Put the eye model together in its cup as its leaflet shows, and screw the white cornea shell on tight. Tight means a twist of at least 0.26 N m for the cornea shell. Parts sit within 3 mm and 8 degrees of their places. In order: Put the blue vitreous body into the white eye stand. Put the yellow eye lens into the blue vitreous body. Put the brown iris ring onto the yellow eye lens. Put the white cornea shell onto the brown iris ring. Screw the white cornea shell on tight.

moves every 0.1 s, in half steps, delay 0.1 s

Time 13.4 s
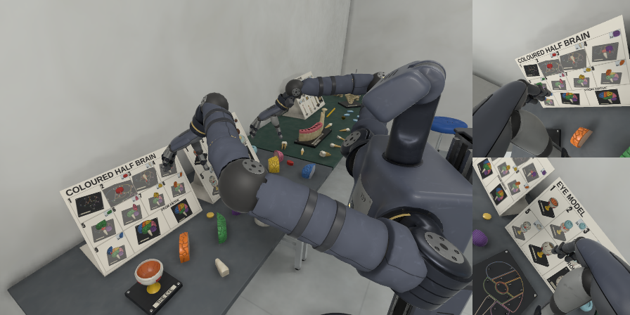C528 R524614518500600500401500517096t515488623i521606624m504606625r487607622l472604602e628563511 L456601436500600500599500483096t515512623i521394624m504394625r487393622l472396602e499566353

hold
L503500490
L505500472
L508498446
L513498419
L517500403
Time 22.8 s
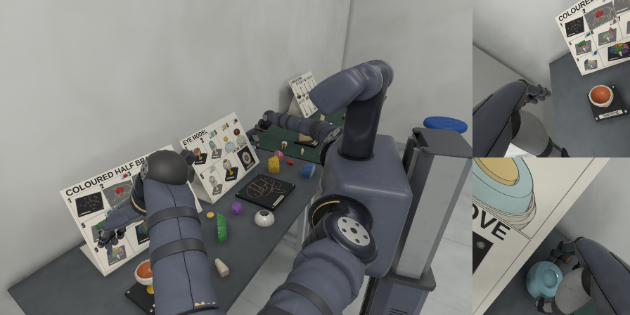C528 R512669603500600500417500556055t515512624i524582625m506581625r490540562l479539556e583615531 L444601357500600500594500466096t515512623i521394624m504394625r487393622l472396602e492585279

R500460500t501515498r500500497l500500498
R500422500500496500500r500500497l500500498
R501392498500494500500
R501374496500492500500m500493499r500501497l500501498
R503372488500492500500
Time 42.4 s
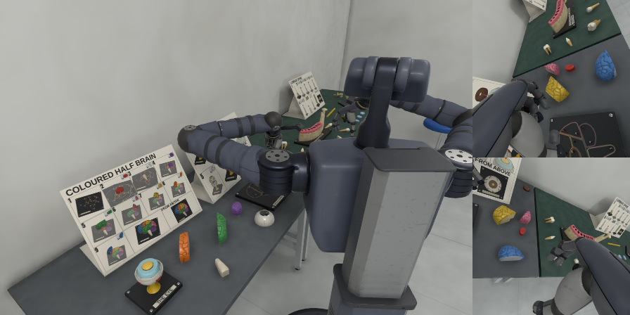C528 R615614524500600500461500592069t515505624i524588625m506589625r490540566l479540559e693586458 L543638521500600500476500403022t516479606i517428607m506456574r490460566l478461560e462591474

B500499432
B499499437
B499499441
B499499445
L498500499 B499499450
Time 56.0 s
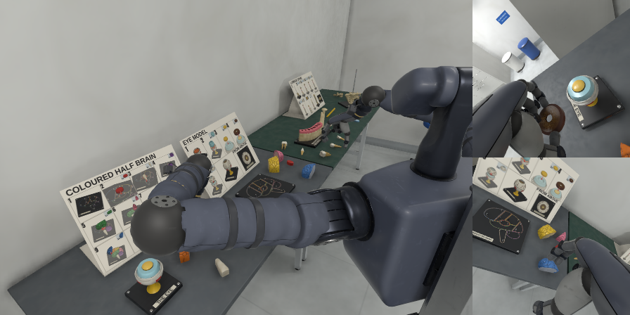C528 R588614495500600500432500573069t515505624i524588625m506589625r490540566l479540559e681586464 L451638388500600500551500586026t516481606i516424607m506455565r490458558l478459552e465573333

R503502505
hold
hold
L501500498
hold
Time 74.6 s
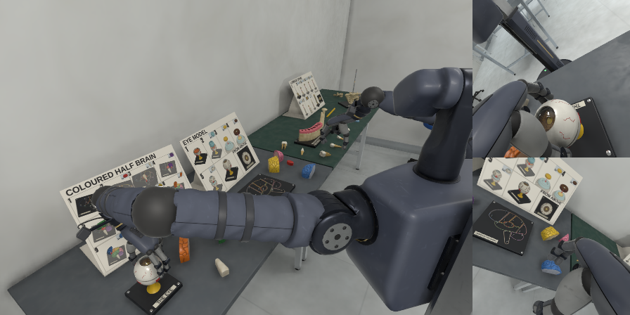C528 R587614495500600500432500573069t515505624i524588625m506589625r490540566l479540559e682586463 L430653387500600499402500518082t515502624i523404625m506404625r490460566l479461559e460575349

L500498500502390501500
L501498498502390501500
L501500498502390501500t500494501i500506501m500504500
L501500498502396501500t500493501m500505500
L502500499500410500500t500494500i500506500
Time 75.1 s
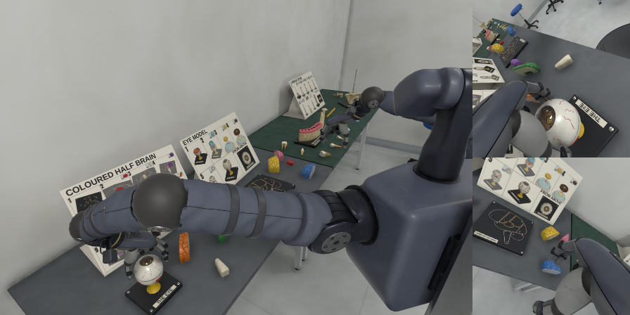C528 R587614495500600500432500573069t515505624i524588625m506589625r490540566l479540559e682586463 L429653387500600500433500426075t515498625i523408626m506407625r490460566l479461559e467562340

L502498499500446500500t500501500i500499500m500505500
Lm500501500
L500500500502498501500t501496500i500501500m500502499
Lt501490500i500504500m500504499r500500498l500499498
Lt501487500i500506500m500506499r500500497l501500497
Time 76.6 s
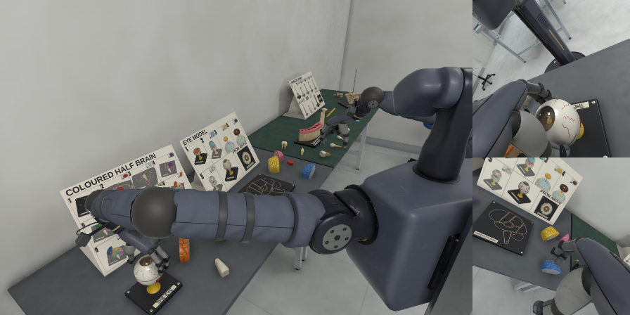C528 R587614495500600500432500573069t515505624i524588625m506589625r490540566l479540559e682586463 L430653387500600500409500542071t514497624i523411625m506411625r490459558l478459552e460577350

L502498501499612502500
L502498499498612501500
L501498498498610499500r500498499
L501498498500610500500
L501498498500610500500
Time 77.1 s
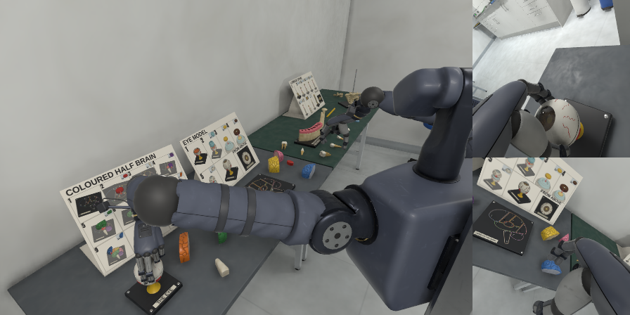C528 R587614495500600500432500573069t515505624i524588625m506589625r490540566l479540559e682586463 L430653387500600500491500600071t515497624i523411625m506411625r490457556l478458551e462568351

L501498498500612500500
L500498500500612500500
L500498500500610500500
L501498498499610502500
L501496498499610502500
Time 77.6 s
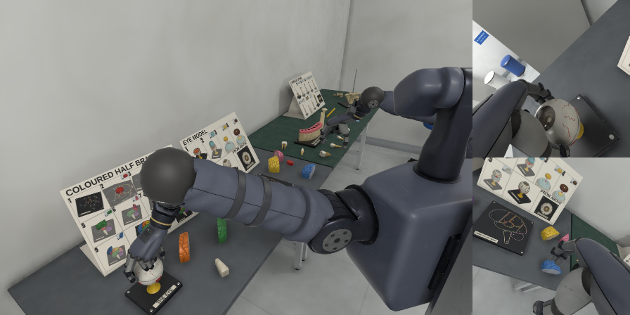C528 R588614495500600500432500573069t515505624i524588625m506589625r490540566l479540559e682586463 L430654387500600500582500558071t515497624i523410625m506411626r490457556l478458551e471552344

L500496500500608500500
L500498500500602500500
L500498500502590501500t499486500i500506500m500507499
L500498500502556501500t500495500i500502500m500502500
L500500500t500501500i500499500m500499500
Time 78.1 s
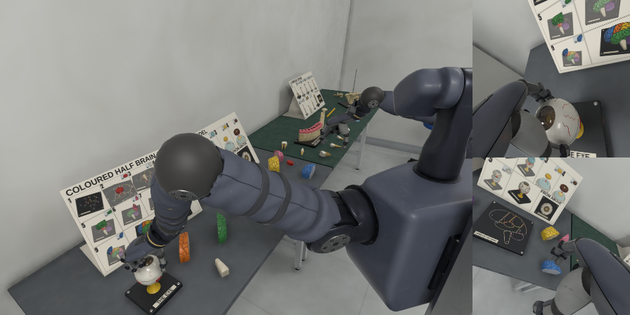C528 R587614495500600500432500573069t515505624i524588625m506589625r490540566l479540559e682586463 L430654386500600500598500478072t515496624i524409625m506409625r490457556l478458551e480545335

Lt500503500i500499500m500499500
L498500499500492500500t500504500i500498500m500498500
L498500499500460500500t500505500i500497500m500497500
L498500499500424500500i500497500m500497500e477512533
L499500502500402500500t500502500r500502504l500501501
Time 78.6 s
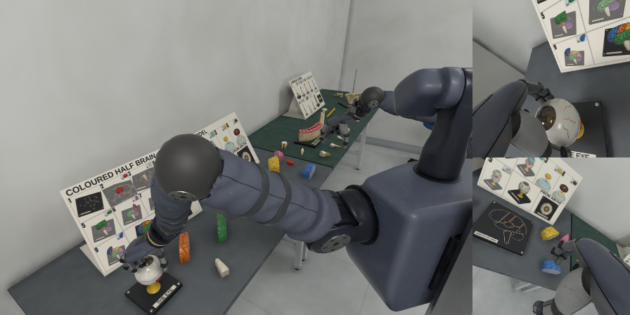C528 R588614495500600500432500573069t515505624i524588625m506589625r490540566l479540559e682586463 L430654386500600500600500505082t515502624i523405625m506406626r490457556l478458551e477546338

L499500502500392500500r500501503l501503503
L500502500500388500500t500499500r500502507l501502505
L500502500500388500500r500500504l500501503
L500500500500388500500r500500504l500500502
L500500500501388498500r500500502l500500502
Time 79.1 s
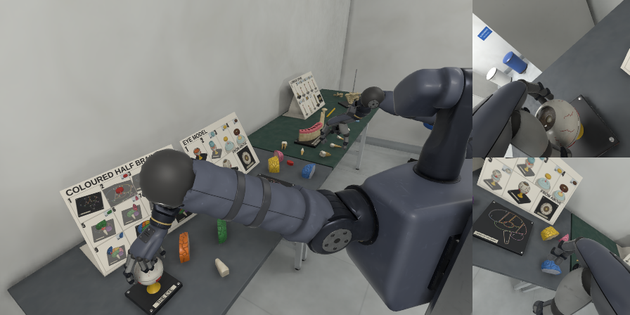C528 R587614495500600500432500573069t515505624i524588625m506589625r490540566l479540559e682586463 L429653386499600500548500588082t515502624i524405625m506405625r490458562l478461556e466560348

L500502500501388498500
L500502500500388500500r500500502
L501500498500388500500r500500502l500500502e483542518
L501500498501390498500r500501501e491522520
L500500500500390500500r500501501
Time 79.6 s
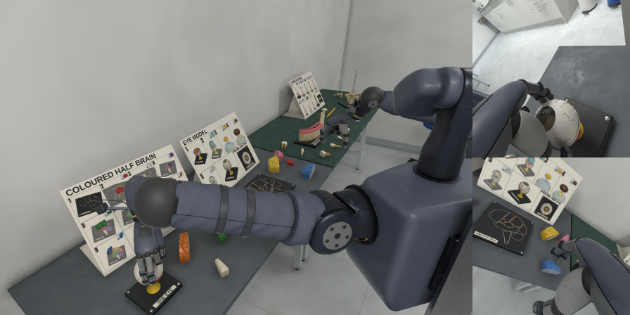C528 R587614495500600500432500573069t515505624i524588625m506589625r490540566l479540559e682586463 L430654386500600500447500585082t515502624i524405625m506405625r490459565l478461559e460573353

L502500501500390500500
L500500500502390501500
L500500500502390501500
L500498500502390501500
L500498500500390500500
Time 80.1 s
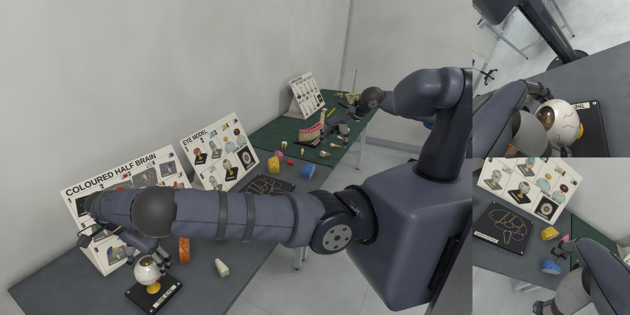C528 R587614495500600500432500573069t515505624i524588625m506589625r490540566l479540559e682586463 L430654387500600500400500498082t515502624i524405625m506405625r490460566l478461559e461573348

L501498498500390500500
L501500498502390501500t500495500i500506500m500504500
L501500498502396501500t500494500m500505500
L502498499502410501500t500494500i500506500
L502498499500446500500t500499500i500501500m500505500
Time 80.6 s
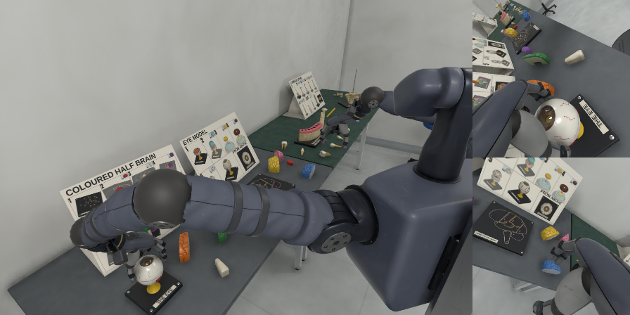C528 R588614495500600500432500573069t515505624i524588625m506589625r490540566l479540559e682586463 L429654387500600500446500416074t515498624i524409625m506409625r490460566l478461559e468559339

L502500499500482500500
Lt501493501i500505501m500503500
Lt501485500i499508500m500505499r500500497l501500498
L501500498500506500500t501479500i499511500m500508499
L500500500500530500500l501499497
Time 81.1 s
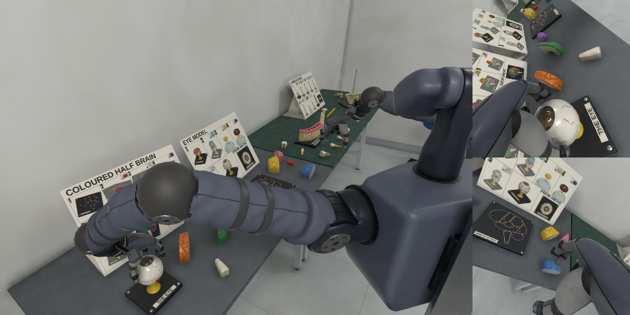C528 R587614495500600500432500573069t515505624i524588625m506589625r490540566l479540559e682586463 L430654386500600500452500413071t515496624i524410625m506409625r490460564l479461558e469558338

L500500500500560500500m500509499r500500497
L502500501500588500500l501500498
L502500501500604500500r500500497l500500498
L502500501500610500500
L502500501498612499500r499500497l500500498
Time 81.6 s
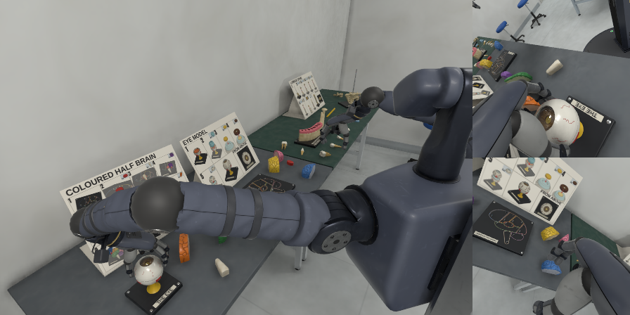C528 R587614495500600500432500573069t515505624i524588625m506589625r490540566l479540559e682586463 L430654387499600501403500474071t515497624i523410625m505410625r491460560l479460554e462570345

L502500501498612499500e483542533
L502500499500612500500r500499497l500499498
L502500499500612500500
L502498501498612499500
L502498501498612501500t500480499r499499499l500499499
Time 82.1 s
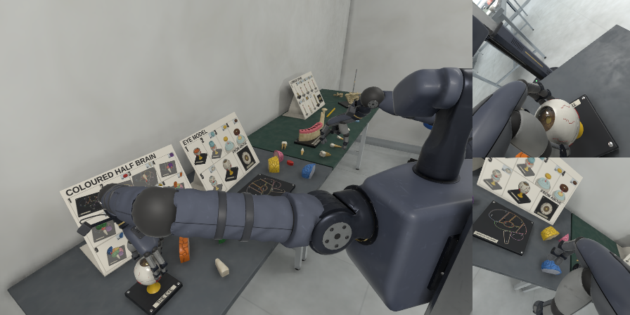C528 R587614495500600500432500573069t515505624i524588625m506589625r490540566l479540559e682586463 L430654387500600500429500571071t515497624i523411625m505411625r490459557l478459552e460576352

L502498499499612502500
L502498499500610500500
L501498498498610499500t499480499r500498499
L501498498498612499500
L501498498500612500500
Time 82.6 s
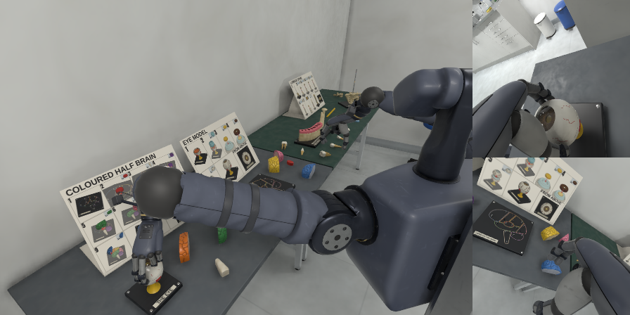C528 R587614495500600500432500573069t515505624i524588625m506589625r490540566l479540559e682586463 L429654387500600500526500597071t514497624i523411625m505411625r490457556l478458551e464563350

L501498498500610500500
L501498498500606500500
L502496499500588500500
L502496499500566500500
L500498500499556502500
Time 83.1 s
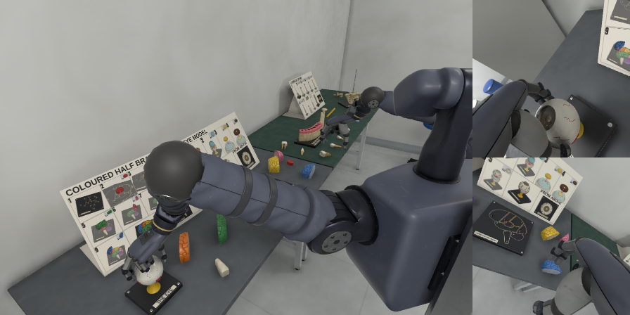C528 R587614495500600500432500573069t515505624i524588625m506589625r490540566l479540559e682586463 L430654386500600499590500543071t518496624i523410625m505411625r490457556l478458551e473550343

L500498500501556502500t495481499
L500496500502558501500t493481499m502507500
L499496502500558500500
L499498502500558500500t491481499i502511501
L501498502502554501500
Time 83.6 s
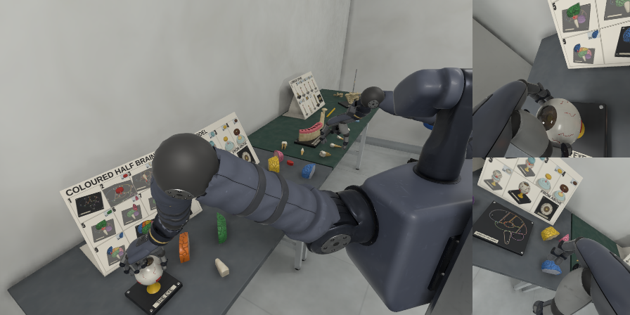C528 R587614495500600500431500573069t515505624i524588625m506589625r490540566l479540559e682586463 L430654386500600500600500492071t519496624i522410625m505411626r490457556l478458551e478545337

L502498501500534500500t489481498
L501498496500514500500
Lt486482498m502509499
hold
Lt493487500i500509500m502507499
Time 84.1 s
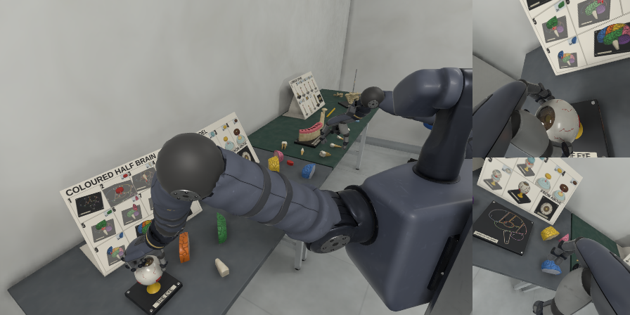C528 R587614495500600500432500573069t515505624i524588625m506589625r490540566l479540559e682586463 L430654387500600500598500479070t520495624i524410626m505410626r490457556l478458551e480545335

L499498498t496496500i500503500m501502500
L499496498t500501500i500499500m500499500
Lt499502500i500498500m500497500
L501494498t499503500i500497500m500496500
L500484500500500500500t499504500i500496500m500496500
L502468501500494500500t497507500i500493500m500495500r500502504l501502502e520466518
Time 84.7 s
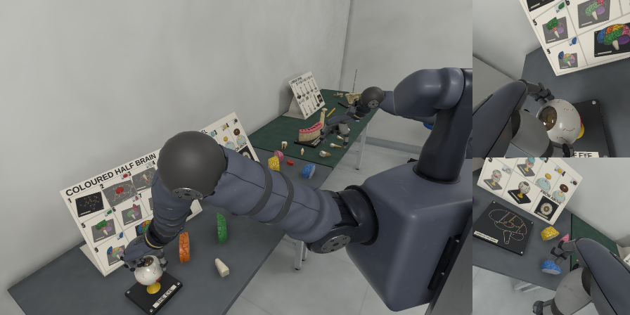C528 R587614495500600500432500573069t515505624i524588625m506589625r490540566l479540559e682586463 L430652386500600500598500478078t521499624i524406625m505406626r490457556l478458551e481543335

L515440500500476500500t496506500i500496500m501496500r500501503l501503503e540452515
L530418495500458500500t496503500r500502507l500501504e551458488
L552418491500442500500t497501500r500501504l500501503e540482459
L568430487500428500500t498500500e518510449
L572446486501424498500r500500502l500500502e494528459
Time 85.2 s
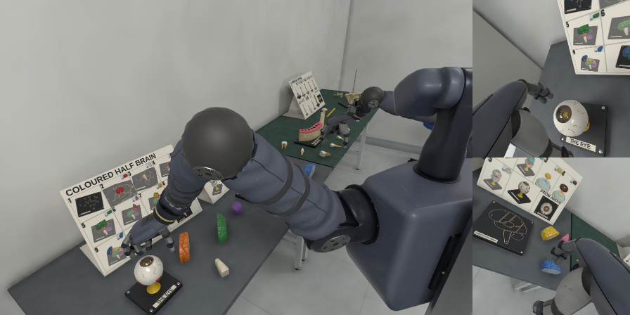C528 R588614495500600500432500573069t515505624i524588625m506589625r490540566l479540559e682586463 L440633385499600500598501520088t516505624i524402625m506402626r490459562l478461556e490537330

L570460487499428498500r500500502l501500502e478536474
L554472491499446498500r500500502e473534487
L536484495499464498500r500500502l501500502e475530493
L517492498l500500502e482518497
L504498499500494500500e492508500
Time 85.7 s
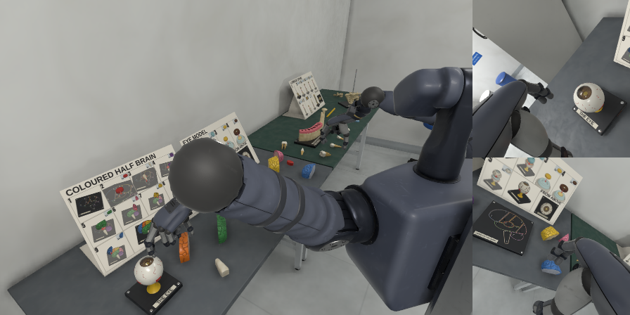C528 R588614495500600500432500573069t515505624i524588625m506589625r490540566l479540559e682586463 L452626383500600500581500559088t515505624i524402625m506402626r490459565l479461559e485544326

L500500500500498500500r500501501
hold
hold
hold
hold
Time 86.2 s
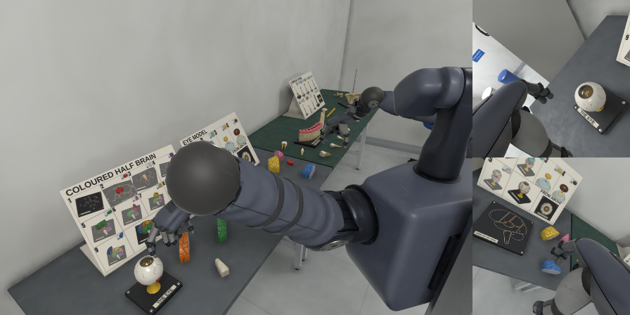C528 R588614495500600500432500573069t515505624i524588625m506589625r490540566l479540559e682586463 L452626383500600500580500560088t516505624i524402625m506402626r490460566l479461559e485544326

hold
hold
hold
hold
hold
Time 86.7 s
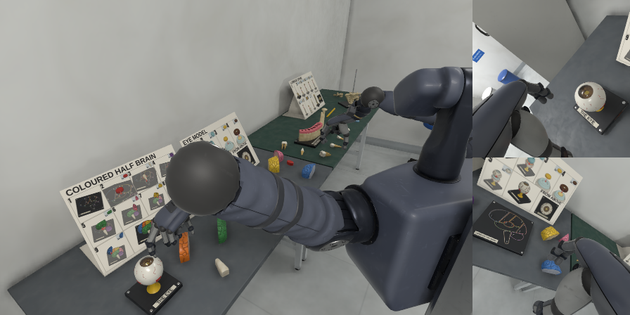C528 R588614495500600500432500573069t515505624i524588625m506589625r490540566l479540559e682586463 L452626383500600500580500560088t516505624i524402625m506402626r490460566l479461559e485544326

done
